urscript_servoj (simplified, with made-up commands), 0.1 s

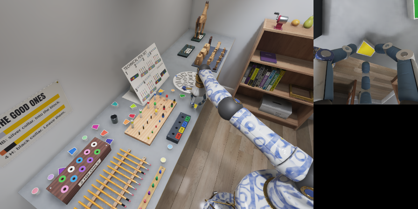R joints 31 81 -69 44 69 83 38, 467 -493 48, 1 1 -100, -34 -94 -1, 40, tips 0 -28 147, 24 14 146, -24 14 146. Torso joints 526. Base. Camera 482 348 822, 20 -68 -70, -95 -30 2
servoj([0.5328, 1.4071, -1.2033, 0.7741, 1.2022, 1.4410, 0.6660])
rq_move(182)
set_thumb([0.000, -0.028, 0.147])
set_index([0.024, 0.014, 0.146])
set_middle([-0.024, 0.014, 0.146])
set_torso([0.526])
set_base([0.000, 0.000, 0.0000])

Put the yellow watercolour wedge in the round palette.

servoj([0.5265, 1.4221, -1.1921, 0.7899, 1.2047, 1.4163, 0.6583])
set_thumb([0.000, -0.028, 0.146])
set_index([0.025, 0.014, 0.146])
set_middle([-0.025, 0.014, 0.146])
